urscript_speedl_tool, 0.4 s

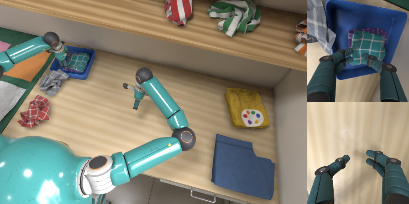R -29 925 579, -14 99 7, 19 -4 98, 39, tips 0 -29 146, 12 28 147, -12 28 147. L -449 977 883, 3 96 27, 13 -27 95, 21, tips 0 20 146, 12 -19 146, -12 -18 147. Base. Camera 1842, 5 84 53, 100 -6 0

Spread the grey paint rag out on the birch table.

speedl(in_tool([0.000, 0.000, 0.000, 0.00, 0.00, 0.00]), a=5) # right
rq_move(176) # right
set_thumb([0.000, 0.000, 0.000]) # right
set_index([0.000, 0.000, 0.000]) # right
set_middle([0.000, 0.000, 0.000]) # right
speedl(in_tool([0.024, 0.032, -0.042, 0.00, 0.00, 0.00]), a=5) # left
rq_move(211) # left
set_thumb([0.000, 0.000, 0.000]) # left
set_index([0.000, 0.000, 0.000]) # left
set_middle([0.000, 0.000, 0.000]) # left
set_base([0.000, 0.000, 0.000])
